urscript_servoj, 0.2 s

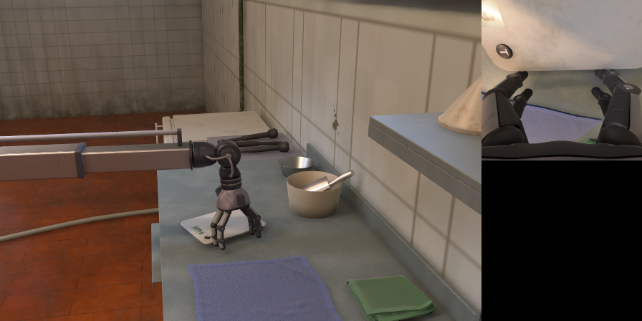R joints 94 256 267 -9 -85 -27, -58 -1018 22, -16 -7 -98, 39 -92 0, 105, tips 18 -61 147, 18 60 147, -18 60 147, -18 -60 147. Torso joints 834. Camera -1335 -818 713, 93 -15 -33, -17 -99 -1
servoj([1.6391, 0.256, 0.267, -0.1559, -1.4902, -0.4650])
rq_move(43)
set_thumb([0.018, -0.061, 0.147])
set_index([0.018, 0.060, 0.147])
set_middle([-0.018, 0.060, 0.147])
set_ring([-0.018, -0.060, 0.147])
set_torso([0.834])

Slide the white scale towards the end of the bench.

servoj([1.6035, 0.249, 0.260, -0.1589, -1.5039, -0.3916])
set_thumb([0.019, -0.061, 0.147])
set_ring([-0.018, -0.061, 0.147])
